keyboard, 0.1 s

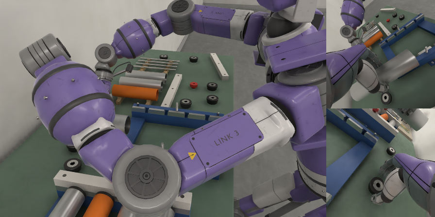R -195 513 777, 0 100 -1, -21 -1 -98, 58, tips 15 10 124, 24 83 125, 6 84 125, -10 40 66. L -171 371 571, 0 100 0, -22 0 -98, 42, tips 15 -18 124, 22 -74 125, 4 -74 126, -12 -75 121. Base. Camera 1345, 0 51 86, 100 -1 0

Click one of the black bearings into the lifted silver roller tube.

R> f1 x3 L> x15
